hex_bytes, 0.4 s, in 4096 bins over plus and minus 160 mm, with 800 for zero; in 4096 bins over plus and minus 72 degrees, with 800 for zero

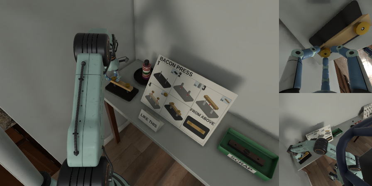R -165 728 755, 0 100 0, -21 0 -98, 34, tips 0 -25 146, 22 12 146, -22 13 147. Base. Camera 811, -1 76 65, 100 1 0

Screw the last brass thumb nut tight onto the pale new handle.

8008008007FF8017AFCBA8008418007CB7EC80082C7E1801800800800
